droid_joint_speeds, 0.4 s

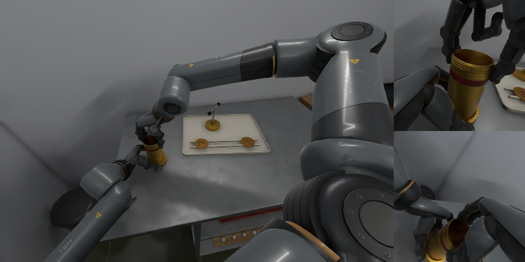R joints 102 79 -102 113 -92 40 -150, 528 -116 934, 0 0 -100, 88 47 0, 52, tips 16 13 123, 27 81 125, 6 80 124, -14 42 56. L joints 28 28 -53 112 19 -47 83, 527 -111 842, -4 -72 -69, -99 10 -4, 64, tips 16 -6 124, 27 -83 124, 6 -89 124, -13 -40 65. Torso joints 570. Base. Head -32 42. Camera 121 -44 1331, 63 -39 -67, -53 -85 0

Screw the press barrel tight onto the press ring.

[0.22, -0.41, 0.04, 0.08, -0.63, 1.00, 2.14, 0.63, 0.000, 0.003, -0.003, 0.000, -0.003, -0.003, 0.000, 0.000, -0.003, 0.000, 0.000, 0.000, 0.00, 0.00, 0.00, 0.00, 0.00, 0.00, 0.00, 0.50, 0.002, -0.009, -0.005, -0.001, 0.003, -0.001, 0.000, 0.009, -0.003, 0.000, 0.000, -0.011, 0.000, 0.000, 0.000, 0.000, 0.00, 0.00]
